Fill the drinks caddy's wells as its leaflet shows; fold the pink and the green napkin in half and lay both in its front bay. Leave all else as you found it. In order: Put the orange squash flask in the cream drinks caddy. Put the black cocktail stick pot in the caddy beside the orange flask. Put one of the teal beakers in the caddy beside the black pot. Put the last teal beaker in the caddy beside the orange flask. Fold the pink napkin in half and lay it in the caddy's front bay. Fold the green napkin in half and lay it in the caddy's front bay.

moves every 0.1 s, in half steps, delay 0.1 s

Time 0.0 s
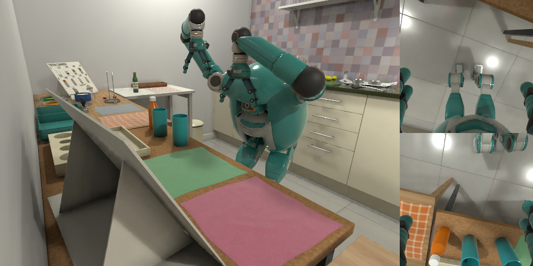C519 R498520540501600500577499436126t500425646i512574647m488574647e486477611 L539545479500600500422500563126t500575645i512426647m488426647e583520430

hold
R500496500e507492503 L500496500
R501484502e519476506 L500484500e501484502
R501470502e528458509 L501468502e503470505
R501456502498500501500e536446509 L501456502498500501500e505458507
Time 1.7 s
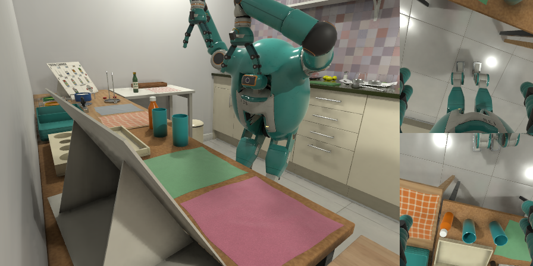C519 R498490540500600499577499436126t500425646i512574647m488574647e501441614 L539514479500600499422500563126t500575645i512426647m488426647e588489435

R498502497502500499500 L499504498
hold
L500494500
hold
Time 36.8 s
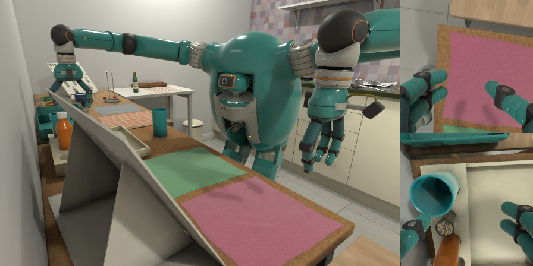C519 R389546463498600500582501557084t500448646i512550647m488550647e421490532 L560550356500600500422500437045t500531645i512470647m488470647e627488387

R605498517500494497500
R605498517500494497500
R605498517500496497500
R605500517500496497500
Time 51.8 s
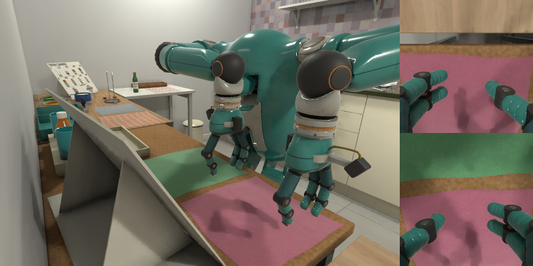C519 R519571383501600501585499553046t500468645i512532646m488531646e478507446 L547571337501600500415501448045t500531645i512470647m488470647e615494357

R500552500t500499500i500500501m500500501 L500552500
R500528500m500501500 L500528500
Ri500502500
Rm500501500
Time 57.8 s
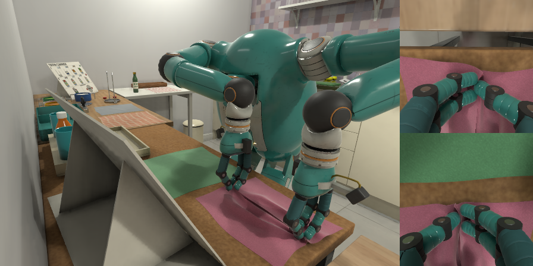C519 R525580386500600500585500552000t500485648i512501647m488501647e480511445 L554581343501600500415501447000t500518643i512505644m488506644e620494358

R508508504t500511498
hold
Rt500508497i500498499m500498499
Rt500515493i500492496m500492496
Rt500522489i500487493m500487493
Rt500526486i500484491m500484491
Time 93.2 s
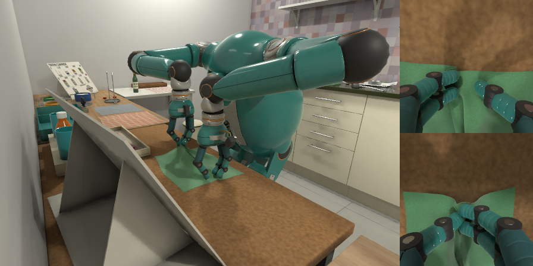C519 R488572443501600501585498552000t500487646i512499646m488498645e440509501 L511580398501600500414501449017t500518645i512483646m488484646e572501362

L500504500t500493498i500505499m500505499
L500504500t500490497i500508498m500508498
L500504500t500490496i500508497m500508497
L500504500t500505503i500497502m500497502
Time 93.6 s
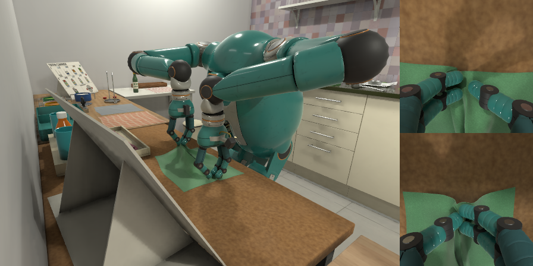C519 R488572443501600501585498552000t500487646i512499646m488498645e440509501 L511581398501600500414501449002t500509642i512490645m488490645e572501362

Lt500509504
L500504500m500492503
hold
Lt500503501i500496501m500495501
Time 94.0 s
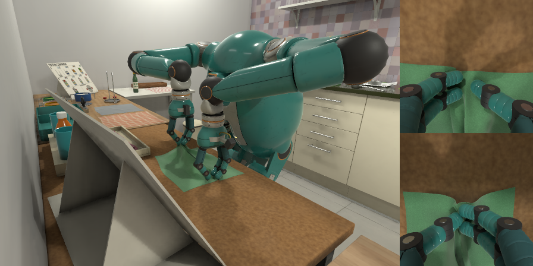C519 R488572443501600501585498552000t500487646i512499646m488498645e440509501 L511581398501600500414501449009t500514645i512488646m488487646e572502362

Lm500495501
Lt500503501i500495501m500494502
Lt500504501
hold
Lt500504502i500496502
Lt500504501i500496502m500494502
hold
Lt500504501i500495502
Lm500494502
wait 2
L504506502t500497501i500502501m500502501
L506506505t500496501i500504501m500504501
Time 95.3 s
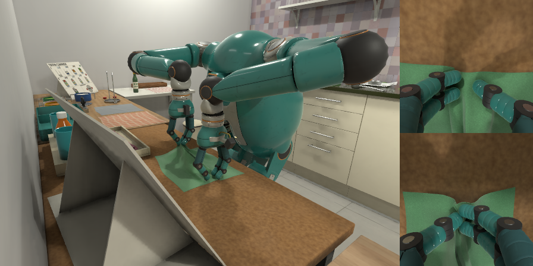C519 R488572443501600501585498552000t500487646i512499646m488498645e440509501 L511581398501600500414501449013t500516645i512486646m488485646e572502362

L507506507502498499500t500495500i500504500m500504500
L510508508t500493499i500506500m500506500
L510508508t500492499i500506500m500506500
L511508509i500506500m500505500
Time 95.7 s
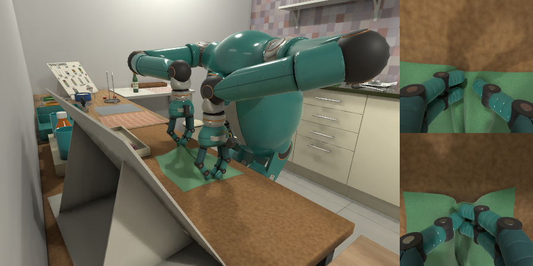C519 R488572443502600501585498552000t500487646i512499646m488498645e440509501 L511581398500600500415500448008t500516647i512491647m488490647e573501362

L511508509t500492499i500506500m500506500
L511508509t500491498i500506499m500506499
L512508511t500490498m500506499
L512508511
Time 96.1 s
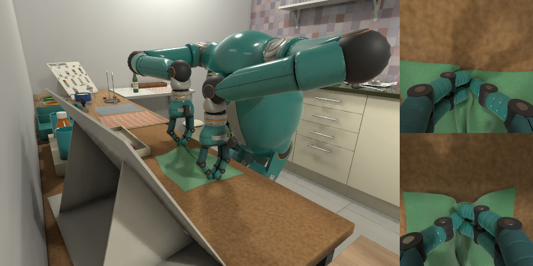C519 R488572443502600501585498552000t500487646i512499646m488498645e440509501 L512581399500600500415500448000t500511647i512498647m488497647e573501362

L510508508t500492499
L510508508t500491498i500501500m500502500
hold
Lt500488495i500506498m500506498
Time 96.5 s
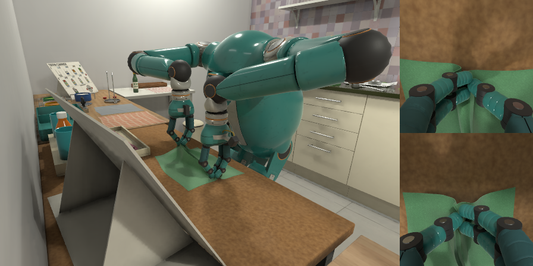C519 R488572443502600501585498552000t500487646i512499646m488498645e440509501 L513580400500600500415500448000t500510648i512499647m488498647e573501363

Lt500481490i500511494m500512494
Lt500475486i500515492m500516491
Lt500476487
hold
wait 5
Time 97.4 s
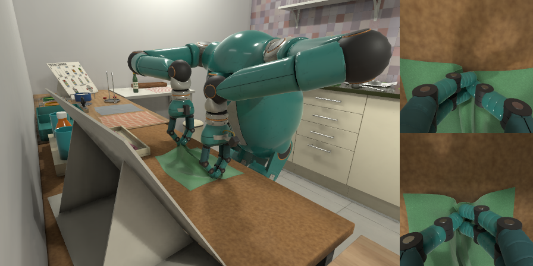C519 R488572443501600501585498552000t500487646i512499646m488498645e440509501 L513581400500600500415500448000t500508647i512504644m488499647e573501363

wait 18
L499500498502502496500t500479489i500509495m500514493
L491494494t500490494i500498499m500503497
L479490488t500506498i500488501m500488500
L470492482t500514499i500483501m500483500
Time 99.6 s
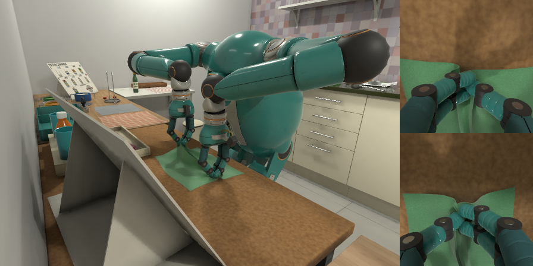C519 R488572443501600501585498552000t500487646i512499646m488498645e440509501 L512580399502600501414502448000t500507646i512501645m488498646e573501362

L460498474t500516500i500486501m500480500
L454502469t500511501i500484502m500487501
L463510475t500504500m500494500
L475514486500500500500i500493501m500499500
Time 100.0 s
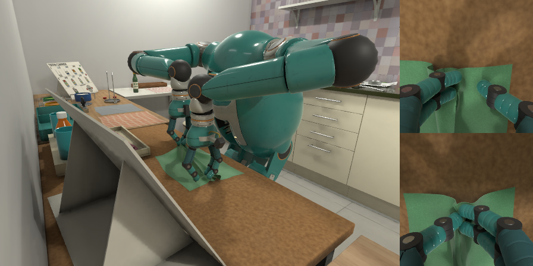C519 R488572443501600501585498552000t500487646i512499646m488498645e440509501 L503580393502600501414503448023t500522645i512484646m488479647e568503362

L488512494i500496500
Li500498500m500501500
Lt500501501m500502500
hold
Lt500502501m500503500
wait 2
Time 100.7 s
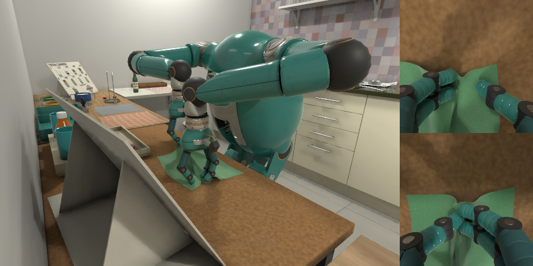C519 R488572443501600501585498552000t500487646i512499646m488498645e440509501 L501581392502600501414503449024t500520645i512480646m488479647e566505362

Lt500503501
Lm500504499
hold
L502502499
Lt500504502i500499501
Lm500502500
L499504498
Lt500504501i500500501
L493504497498504501500i500501500
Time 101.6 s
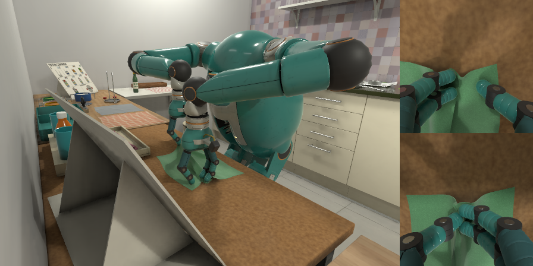C519 R488572443501600501585498552000t500487646i512499646m488498645e440509501 L501581392502600501414503449023t500520646i512479647m488482646e566505362

L488504496500506503500t500505501m500499500
L481504494500510503500
L475504493500512500500i500503499
L471504493500514500500i500505498m500499500
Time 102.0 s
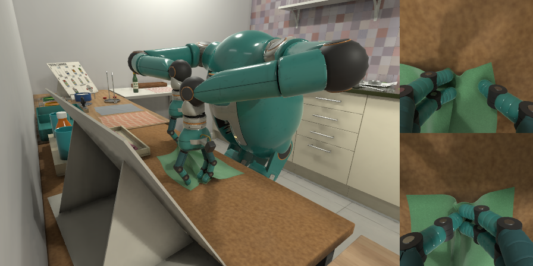C519 R488572443501600501585498552000t500487646i512499646m488498645e440509501 L498581391502600501411502454027t500523646i512476648m488481646e564505362

L469502495500516503500t500502500m500499500
L471502496500516503500i500504499
L472502498500516500500i500501500
L474502498500516500500i500499500
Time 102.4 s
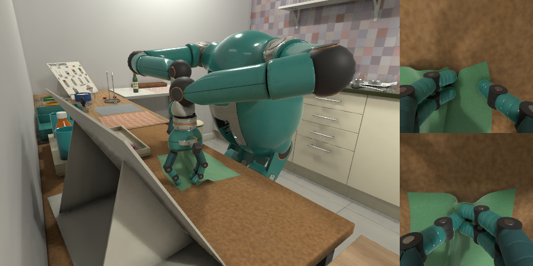C519 R488572443501600501585498552000t500487646i512499646m488498645e440509501 L492581390501600501407501464025t500523646i512481646m488480646e560507363

L480504499500512500500i500499500
L489502498t500501501i500499501
hold
hold
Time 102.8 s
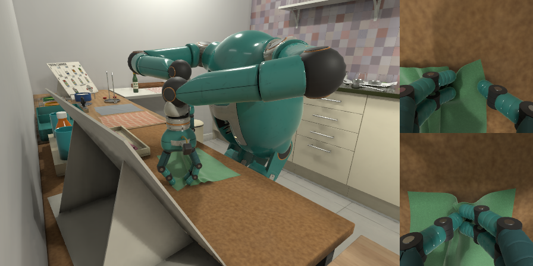C519 R488572443501600501585498552000t500487646i512499646m488498645e440509501 L489581390502600500405502470025t500522645i512479647m488480646e556508363

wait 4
L500500500
L504478502t500512500i500491499m500491500
L513456505t500515499i500488499m500490500
L547452516498492501500t500509499i500491499
L579462526500484503500t500502500i500496500
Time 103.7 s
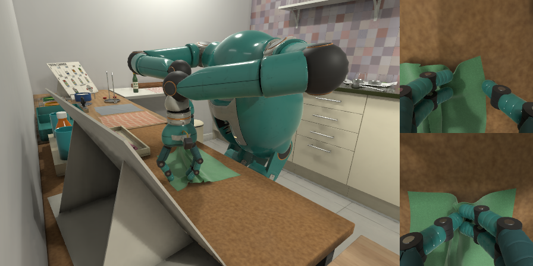C519 R488572442502600501585498552000t500487646i512499646m488498645e440509501 L490576390501600500405501470039t500530646i512474646m488474647e557506363

L580476527501484502500t500498500
L561486521500488500500
L532494512
L509498503502498499500
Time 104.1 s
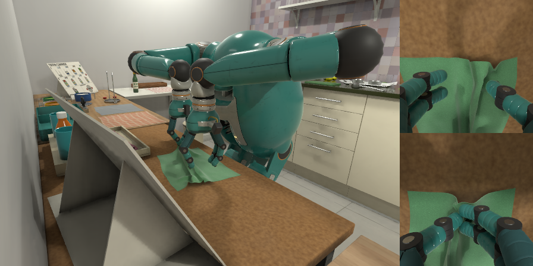C519 R488572443501600501585498552000t500487646i512499646m488498645e440509501 L505570396500600500408499460046t500532645i512469646m488470647e570499362

L500500500502498499500
hold
hold
hold
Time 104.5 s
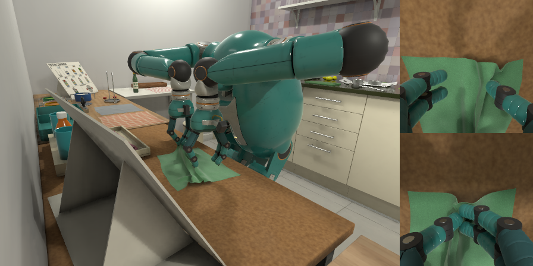C519 R488572443501600501585498552000t500487646i512499646m488498645e440509501 L506570396500600500409500459045t500532645i512469646m488470647e571498362

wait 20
L487500495t500498500i500502500m500502500
L472502491t500489500i500510500m500511500
L457504484t500488500i500512500m500512500
L445504477t500488500i500512500m500512500
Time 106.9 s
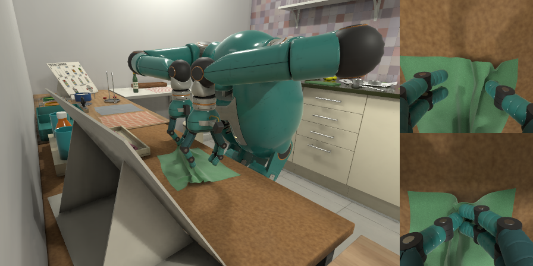C519 R488572443501600501585498552000t500487646i512499646m488498645e440509501 L502570395500600500409500459036t500527646i512474646m488475647e567501362

L436504474t500489500i500512500m500511500e451514503
L436506474t500495499i500503499m500504499
L453516482t500498500i500502500m500503500
L473528489t500497499i500502499m500503499
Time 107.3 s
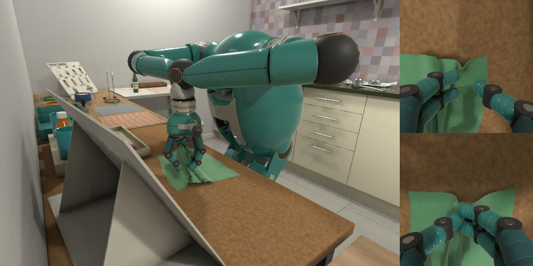C519 R488572443501600501585498552000t500487646i512499646m488498645e440509501 L489571389500600500409500459013t500516645i512485646m488485646e557504363

L488528496t500490497i500508498m500508498
L497526500t500499500i500500501m500501500
L500524500t500494498i500504499m500505499
L500522500t500503502i500499501m500498501
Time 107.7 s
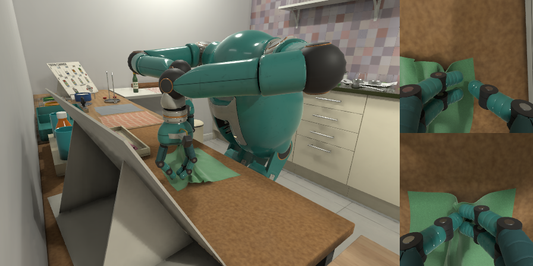C519 R488572443501600501585498552000t500487646i512499646m488498645e440509501 L487577388500600500409500459004t500510644i512489645m488490645e556507363

L500514500t500497499i500502499m500502499
Lt500503502i500500501m500498501
hold
Li500499501
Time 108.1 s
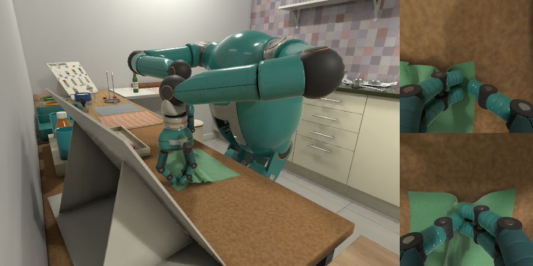C519 R488572443501600501585498552000t500487646i512499646m488498645e440509501 L487580388500600500409500459006t500512645i512488646m488489646e555508364

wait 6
L500502500
L500504500
L500506500
L500506500
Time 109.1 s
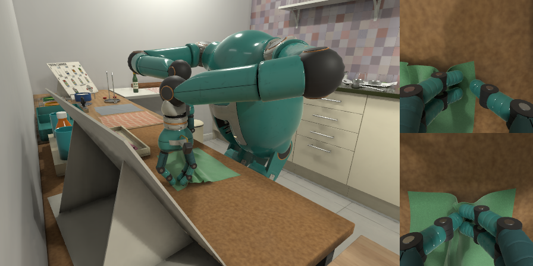C519 R488572443501600501585498552000t500487646i512499646m488498645e440509501 L487580388500600500409500459007t500513646i512488647m488489646e555509364

L500506500
L498506501
L496506501500502500500
L490506500
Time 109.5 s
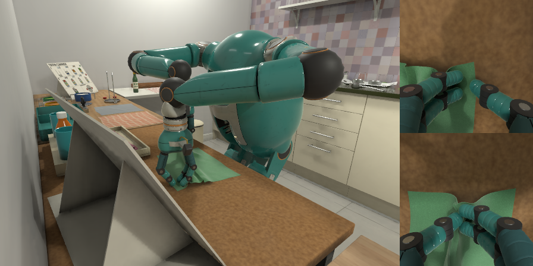C519 R488572443501600501585498552000t500487646i512499646m488498645e440509501 L487581388500600500409500459007t500513645i512488646m488489646e555509364

L483506500501506502500t500501500
L475506503501508502500i500502500
L472506505501508502500i500505500
L469504505501510502500i500507499
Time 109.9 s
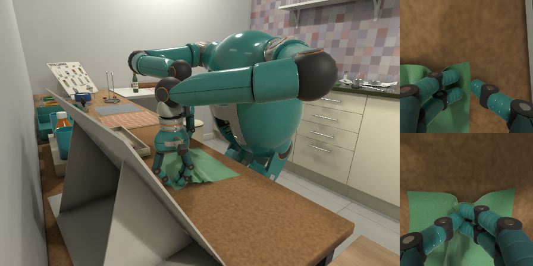C519 R488572443501600501585498552000t500487646i512499646m488498645e440509501 L483581388501600500407501464010t500513645i512483647m488488646e551510364

L469504505501510502500i500508499
L469504505500510503500i500509498
L472504505500510503500i500509498
L476504504
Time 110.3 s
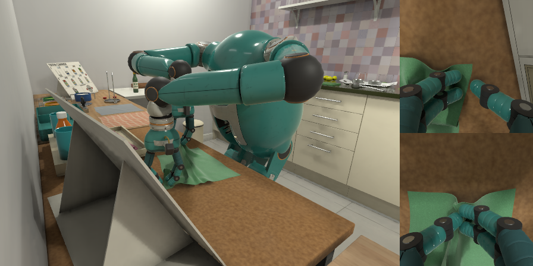C519 R488572443501600501585498552000t500487646i512499646m488498645e440509501 L477581389500600500405500470008t500513645i512487647m488488646e547511365

L488502504501504502500i500505499
L496502501
hold
Li500497500
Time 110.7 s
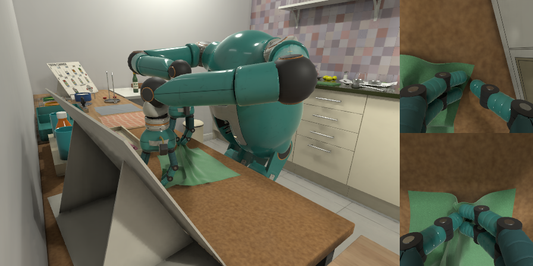C519 R488572443501600501585498552000t500487646i512499646m488498645e440509501 L475581389500600500404500472006t500513645i512493646m488488646e545512366

Li500496501
Li500496501
Li500497501
hold
L500496500t500506500i500490500m500493500
L500484500i500489500m500492500
L501470502i500492500m500494500
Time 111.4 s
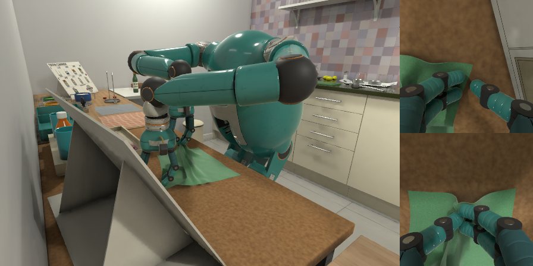C519 R488572443501600501585498552000t500487646i512499646m488498645e440509501 L475581390500600500404500472009t500514645i512488646m488487646e545512366

L503458500i500498500m500498500
L523458506499498498500
L560468512499494498500
L586480518500492500500
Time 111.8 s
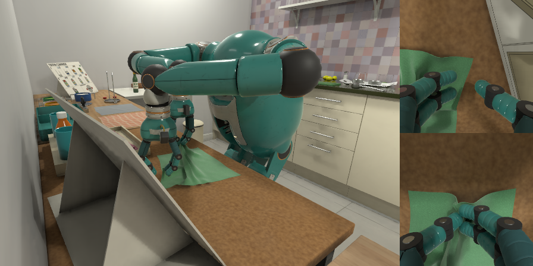C519 R488572443501600501585498552000t500487646i512499646m488498645e440509501 L477573390500600500404500471021t500519645i512481646m488481646e547508365

L594490520500492500500
L586496518499492498500
L568496514502494499500
L543498509502496499500
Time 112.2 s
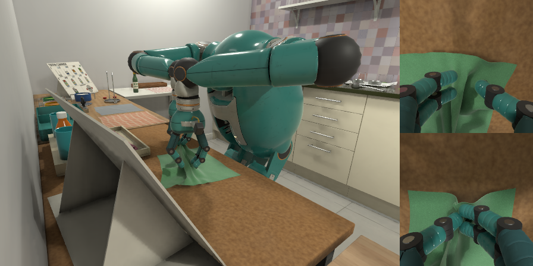C519 R488572443502600501585498552000t500487646i512499646m488498645e440509501 L496570394500600499406499466020t500519645i512482646m488481646e562502363

L518500505
hold
hold
hold
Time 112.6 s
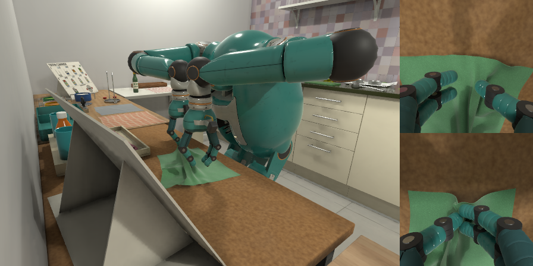C519 R488572443502600501585498552000t500487646i512499646m488498645e440509501 L502570396500600500407500464020t500519645i512482646m488481646e567501362

hold
hold
L500500500
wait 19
L500520497502502499500t500507500i500494500m500494500
L502542496502504496500t500513500i500488500m500488500
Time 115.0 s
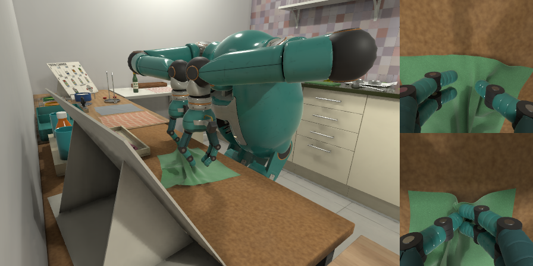C519 R488572443501600501585498552000t500487646i512499646m488498645e440509501 L501570396500600500407500464020t500519645i512482646m488481646e567501362

L500550497
L500544497t500507500
L502528499
L501510502
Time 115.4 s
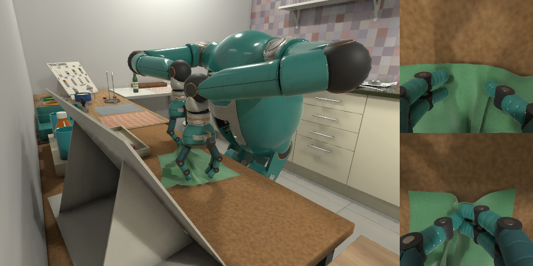C519 R488572443502600501585498552000t500487646i512499646m488498645e440509501 L502580395502600501406502466044t500531645i512470646m488470647e566506362

hold
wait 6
L500502500
L500504500
L500506500
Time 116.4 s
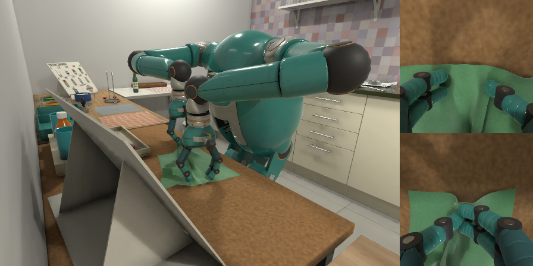C519 R488572443501600501585498552000t500487646i512499646m488498645e440509501 L502580395502600501406502466044t500531645i512470646m488470647e566506362

L500506500
hold
L502506499t500501500
hold
hold
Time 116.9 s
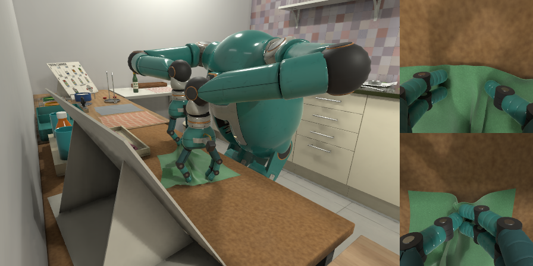C519 R488572443501600501585498552000t500487646i512499646m488498645e440509501 L502581395501600500406501466044t500531645i512470646m488469646e566507362

hold
Lt500502501i500500501
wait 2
L504506502t500496500i500505500m500505500
L507506503
L508506504t500495500i500505500
L508506504t500499500i500505500m500505500
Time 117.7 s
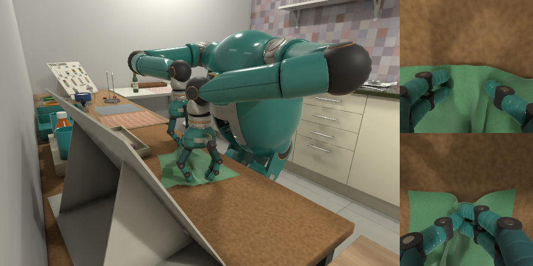C519 R488572443502600501585498552000t500487646i512499646m488498645e440509501 L502581395501600500406501466041t500531646i512472647m488474646e566506362

L509506503i500505500m500505500
L511506505i500505500
L511506505t500499500i500505500m500505500
L511506505t500499500i500505500m500505500
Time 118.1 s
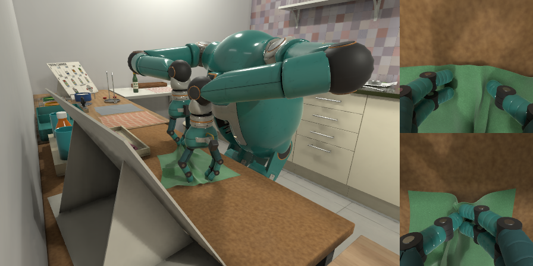C519 R488572443502600501585498552000t500487646i512499646m488498645e440509501 L504581396501600500406501466038t500534646i512477647m488479646e567506362

L509506506i500505500
L509506506t500499499i500505500m500505500
L511506505i500505500m500505500
L511506505t500499499i500505500
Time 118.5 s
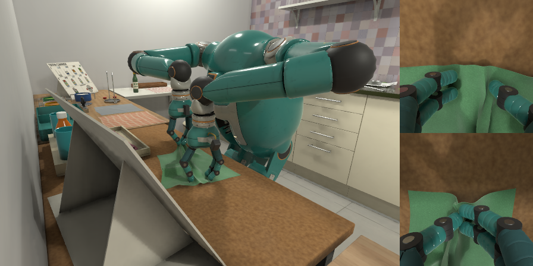C519 R488572443502600501585498552000t500487646i512499646m488498645e440509501 L505581396501600500406501466035t500536646i512483646m488484646e568506362

L508504504t500499500i500504500m500504500
L508504504i500504500m500504500
L508504504t500499500i500504500m500504500
L509504506t500499500i500504500m500504500
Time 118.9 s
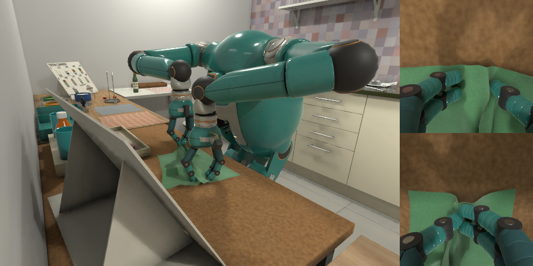C519 R488572443501600501585498552000t500487646i512499646m488498645e440509501 L506581397501600500406501466032t500538646i512488646m488489646e569505362

L509506506t500499500i500504500m500504500
L509504506i500504500m500504500
L509504506t500499500i500504501m500504501
L508504504i500504501m500504501
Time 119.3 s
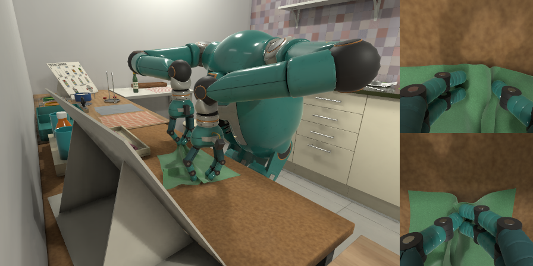C519 R488572443501600501585498552000t500487646i512499646m488498645e440509501 L507581398501600500406501466030t500539646i512492646m488493646e570505362

L511504505t500499500i500504500m500505500
Li500505500m500505500
L505506504t500496499i500501499m500502499
L505506504t500487498i500506497m500506496
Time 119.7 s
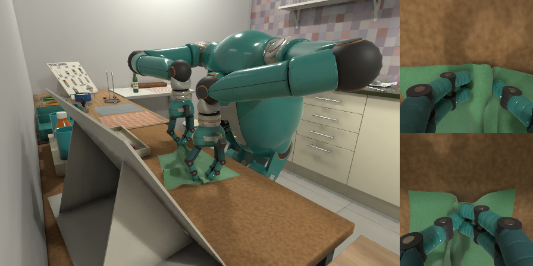C519 R488572443501600501585498552000t500487646i512499646m488498645e440509501 L508581398501600500406501466025t500540646i512498646m488499647e570505362

Lt500479496i500511494m500511494
L504504502t500478496i500512494m500512494
Lt500483496i500510496m500510496
Lt500489497i500507497
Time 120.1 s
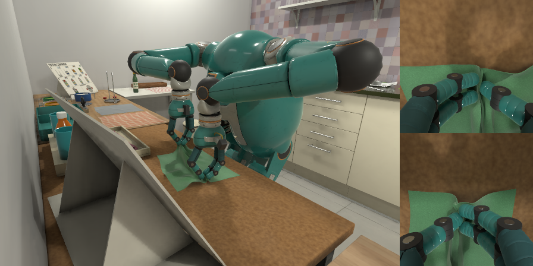C519 R488572443502600501585498552000t500487646i512499646m488498645e440509501 L509582399501600500406501466000t500522643i512507641m488508641e571505362

Lt500490497i500507498m500505498
Lt500489497
hold
Lt500489497
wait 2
Lt500489496
hold
L500494500
L501478502
